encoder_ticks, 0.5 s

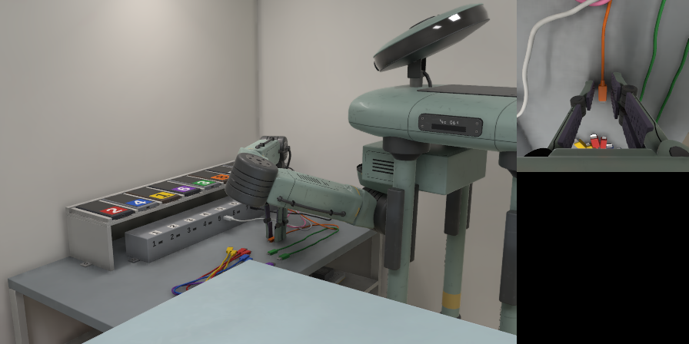R joints -73 108 77 132 -112 -87 -157, 564 17 21, 0 0 -100, -99 -11 0, 25. Torso joints 585. Base. Camera -461 1153 570, 67 -70 -23, -73 -69 -2
1221,3273,2927,3549,777,1053,258,25,585,0,0,2048

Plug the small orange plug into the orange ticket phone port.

1220,3273,2925,3550,777,1052,259,0,585,0,0,2048
